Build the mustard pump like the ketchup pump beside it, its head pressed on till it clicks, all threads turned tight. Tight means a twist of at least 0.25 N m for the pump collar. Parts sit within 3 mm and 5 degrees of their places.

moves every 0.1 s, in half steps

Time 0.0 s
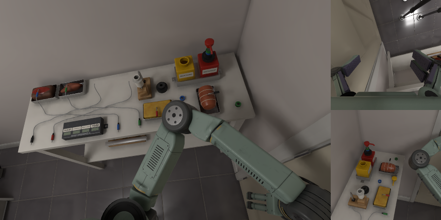C564 R554677245500600500401500517120e489635305

hold
R492496506
R480492514
R460484531
R441476543
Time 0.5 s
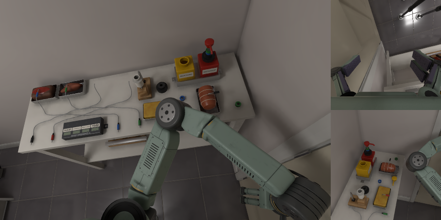C564 R547674249500600500401500517120e484634308

R429472552
R424470556
R423468558
R421468557
R420468559e395484510
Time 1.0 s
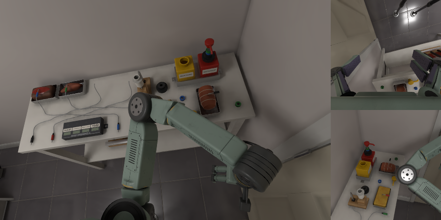C564 R526666264501600500401501517120e461636316

R423468558e396482502
R421466557e392482495
R421468557e394488489
R423470558e395486481
R423470558e400490476
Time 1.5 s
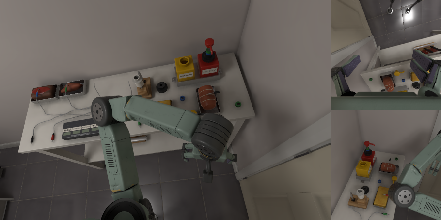C564 R505657281501600500401501517120e431632314

R421468557e401488468
R423468558e405488461
R420466559e407484451
R421468557e413480445
R425470557e426482445
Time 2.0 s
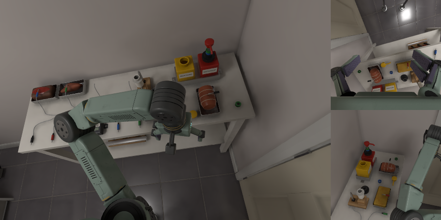C564 R484649296501600500401501517120e405629302

R429470554e437482444
R440474545e454486457
R457482532e472490471
R476490519e485492482
hold
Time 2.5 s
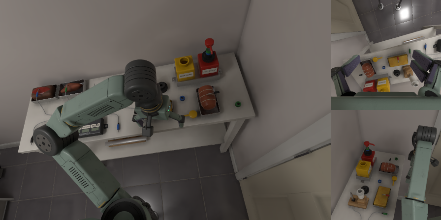C564 R472643305500600500401500517120e394626292

R499500502
R500502500
hold
B505501500
B517502500
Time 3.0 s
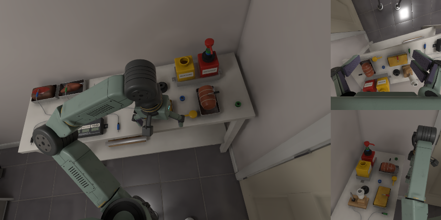C564 R472643306500600500401500517120e393626293

B532504499
B545506499
B553508499
B555508499
B549507499
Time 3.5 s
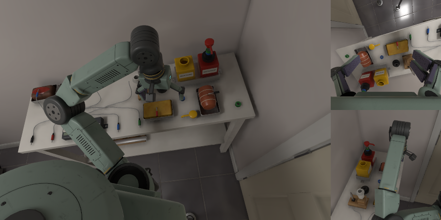C564 R473644333500600500401500517120e395626317

B538505499
B523503500
hold
hold
hold
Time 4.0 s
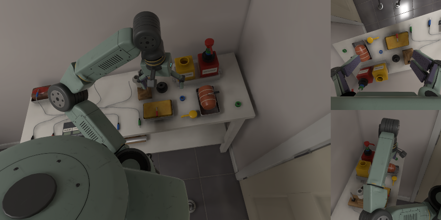C564 R473643340500600500401500517120e395626328

hold
hold
hold
hold
R490496509e492496491
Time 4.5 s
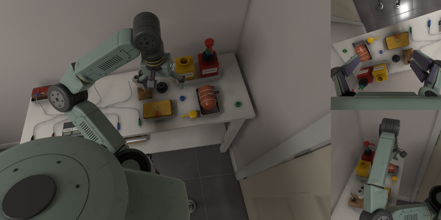C564 R473644341500600500402500517120e395626328

R476496521500500500460e483496482
R457502538500500500460e473500474
R442512552500500500460e465510471
R432518561500500500460e463516472
R430522563500500500460e466518476
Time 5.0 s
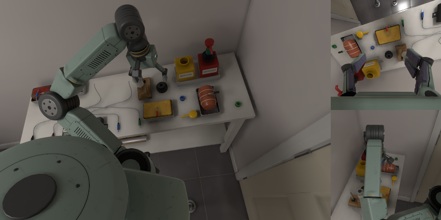C564 R459646354500600499402500517094e388627321

R430526563502500501460e468518476
R432528561502500501463e473502467
R432530561e477504473
R436530556e481516487
R451532544e486510487
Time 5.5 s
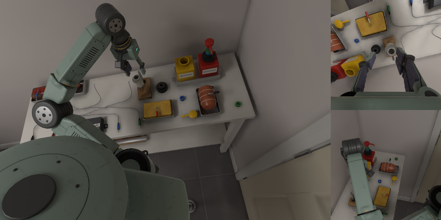C564 R441654370500600499402501517052e381631315

R471530528e490494480
R488520511e494492485
R497512503
hold
R500502500
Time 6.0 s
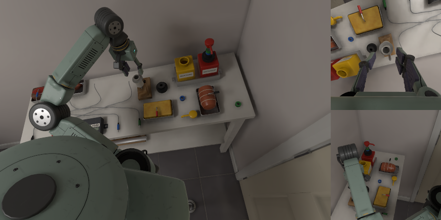C564 R438658372500600500402500517052e379631313

hold
hold
R500512500
R499526497
R497538497
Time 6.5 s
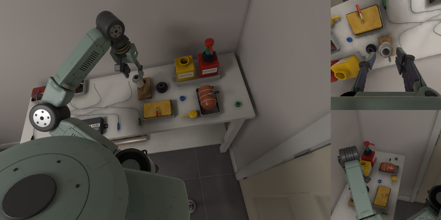C564 R438662372500600500402500517052e378632313

R497540497500500500488
R499532497
R500522500
R500510500
hold
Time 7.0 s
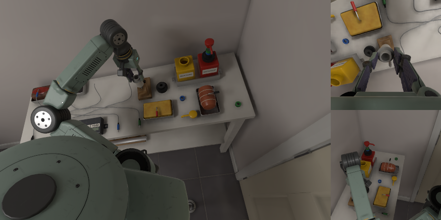C564 R438668371500600500402500517040e376636312

R500500500
R500500500500500500481
hold
hold
hold
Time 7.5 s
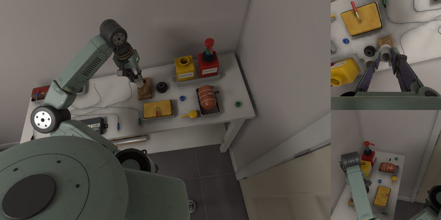C564 R438668371500600500402500517028e376636312

hold
hold
hold
hold
R500484500
R500464500
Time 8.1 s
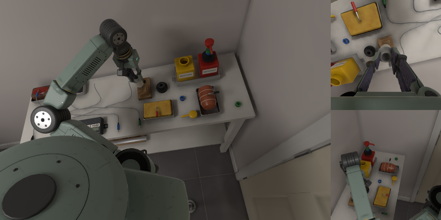C564 R438667371500600500402500517027e376636312

R500436500
R500416500e523454500
R502408501e528450499
R506414502e532456505
R524430510e538460517
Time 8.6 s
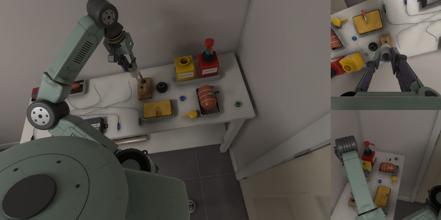C564 R438646372500600500402500517027e383625313

R547448518e547464529
R571470528e558470541
R588484534e565476550
R595494537e569482551
R595500537e572486550
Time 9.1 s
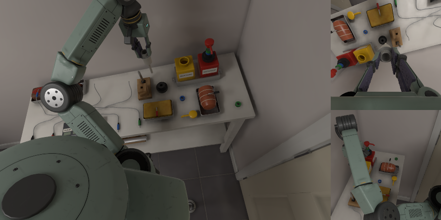C564 R457638379499600499402499517027e399617324

R595502539
R595502539
R596500539
R593500538
R576502530
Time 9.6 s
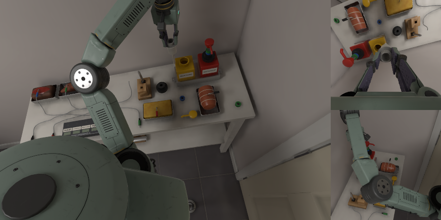C564 R483638389499600499402499517027e422616337

R559502525
R535500514
R516500508
hold
hold
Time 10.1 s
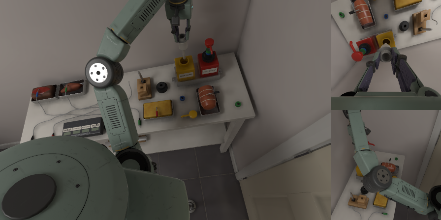C564 R492638393500600500402500517027e431616340

R500502500
hold
R500500500
hold
hold
R500518500
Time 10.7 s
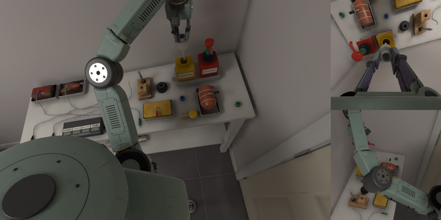C564 R492638393500600500402500517027e431616340

R498540499
R496564499
R499578497
R498572499499500502500
R500554500
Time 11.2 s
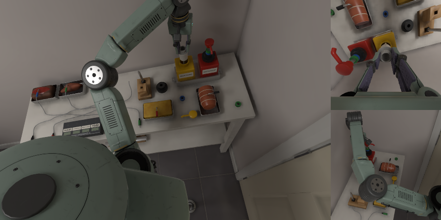C564 R491656393499600500402499517027e423623342

R500540500
R500536500
R500544500
R500554500
R500546500
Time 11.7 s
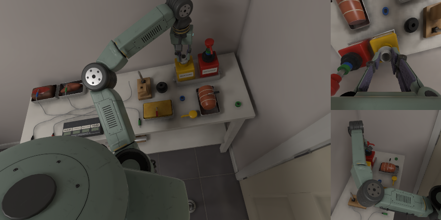C564 R492668393499600500402499517027e420628344

R500530500
R500514500
R500504500
hold
hold
R500500500
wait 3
R500500500500500500516
hold
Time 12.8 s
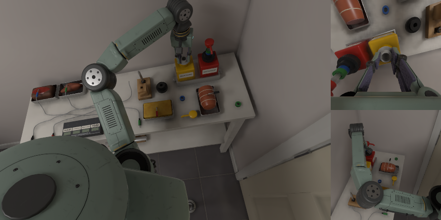C564 R492671393499600500402499517030e419630344

hold
hold
hold
hold
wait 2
R496488499
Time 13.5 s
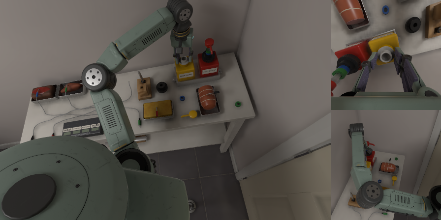C564 R491670393499600500402499517044e419630344

R486474497500500500492
R459466496
R432468494
R414474492
R406482491
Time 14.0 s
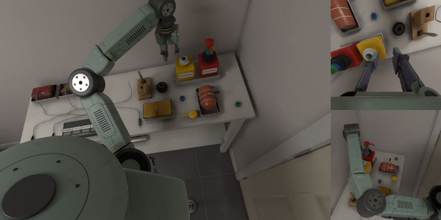C564 R476662391499600500402499517036e410627339

R403490492499498497500
R401496491
R403500492
R403502492e443506455
R404510490
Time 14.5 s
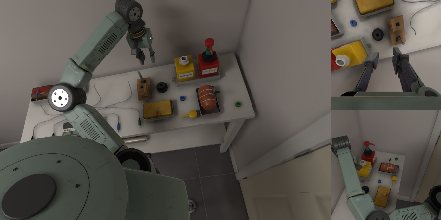C564 R449662389501600500401500517036e392630328

R410520492
R434530494
R465534497
R485528499
R496516501
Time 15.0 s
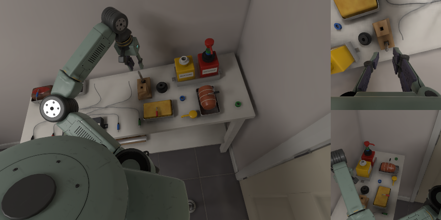C564 R437669388500600500401500517036e382635321

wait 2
R500500500
hold
R500502500
R498512499500502500500
R497526497
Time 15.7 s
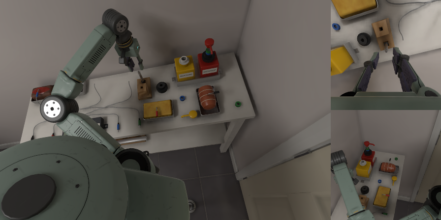C564 R436672388500600500402500517036e382636321

R497536497
R498540499
R500544500
R500542500500500500487
R500532500
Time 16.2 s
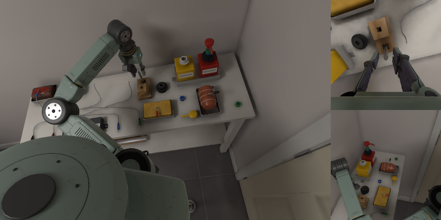C564 R436682387500600500402500518036e379642320

R500520500
R500510500
hold
hold
R500500500500500500470
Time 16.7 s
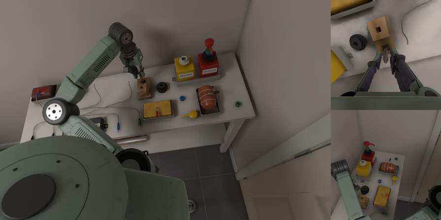C564 R436684387500600500402500517021e379643320

hold
hold
hold
hold
hold
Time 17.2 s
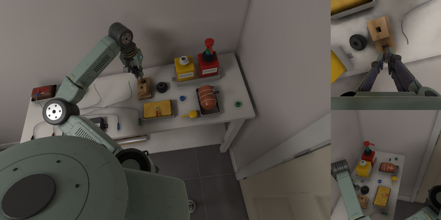C564 R436684387500600500402500517009e379643320

hold
hold
hold
hold
R500482500
R500462500
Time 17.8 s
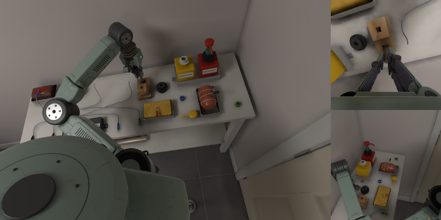C564 R436683387500600500402500517009e379642320

R502434501
R508416501
R527408503e535446510
R546410503
R562422504
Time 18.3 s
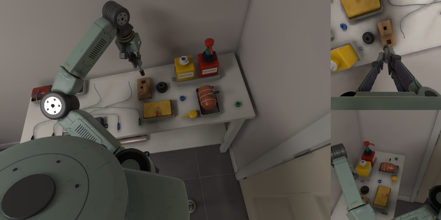C564 R441661388500600500402500517009e387631323

R576436507
R588450509
R596460510
R598470510
R600478509
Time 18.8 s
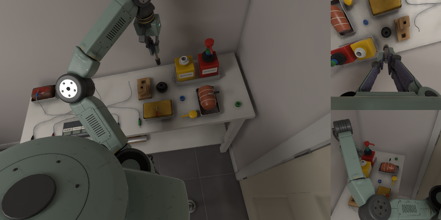C564 R465648390500600499402500517009e405622333

R600484509503500499500
R599486509
R580490506e566486518
R561492506
R537494504
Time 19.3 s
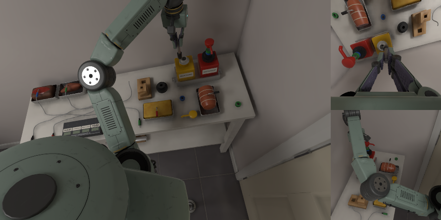C564 R489645392500600500402500518009e424619340

R518498502
hold
hold
R500500500
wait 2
R502510501
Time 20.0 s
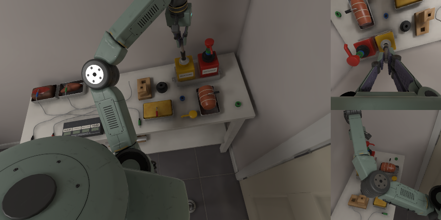C564 R491644392500600500402500517009e426619340

R503520503499500502500
R503522503
R502522501
R498526499
R498532499
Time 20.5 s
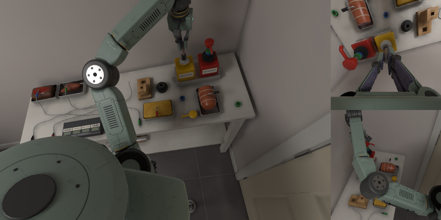C564 R492650393499600500402499518009e425621342

R499542502498500499500
R499550502
R499554502
R500552500
R500544500
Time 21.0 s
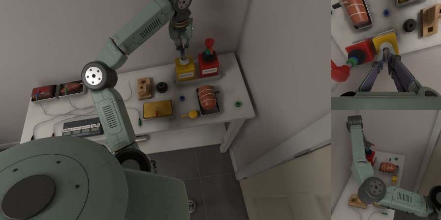C564 R492661393500600500402500518009e421626343

R500534500
R500524500
R499524502
hold
hold
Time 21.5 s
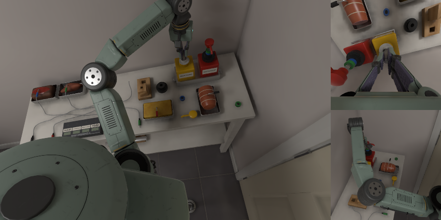C564 R492662392500600501402500518009e421627343

R499512502
R499504502497500501517
R500500500
hold
hold
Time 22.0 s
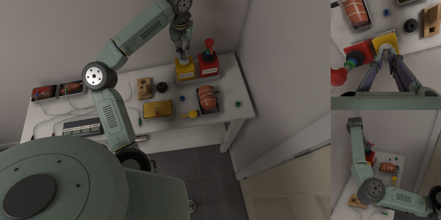C564 R492662393500600499402500518019e421627344

hold
hold
hold
hold
R499492497500496500500
R497484490500490500540
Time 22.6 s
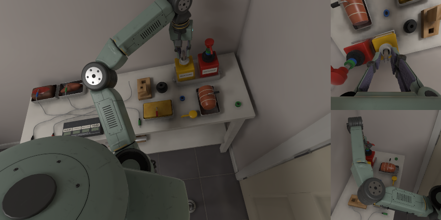C564 R492661392500600499401500515026e421626343

R491486471500480500540
R485498451500470500540e464492481
R481508438500464500540e453506484
R478514435500460500540
R469520447500462500534
